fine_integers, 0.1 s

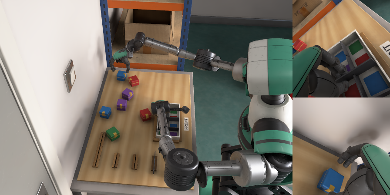R 745 -345 74, -1 0 -100, 100 -3 -1, 60, tips 15 10 124, 24 84 125, 6 84 125, -10 40 66, -22 39 59. L 462 -93 35, 0 -6 -100, -17 98 -6, 3, tips 14 -36 124, 24 -53 125, 6 -55 126, -10 -43 56, -22 -42 50. Base. Camera 345 778 1016, 16 -70 -70, -97 -23 1
74456,-34515,7428,-22523,-21847,111,5957,1505,967,12429,2375,8417,12538,646,8431,12536,-1029,4026,6598,-2173,3894,5919,46202,-9250,3521,2592,-31214,903,251,1423,-3650,12394,2359,-5341,12538,648,-5459,12582,-998,-4269,5583,-2175,-4173,5050,0,0,0

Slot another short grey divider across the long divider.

74433,-34513,7459,-22525,-21845,107,5941,1510,996,12429,2377,8371,12549,647,8416,12533,-1015,4034,6627,-2153,3894,5914,46008,-9235,4196,2593,-31233,840,1335,1423,-2898,12394,2358,-6191,12539,648,-6259,12591,-1004,-4131,5728,-2133,-4175,5038,11,-9,-1
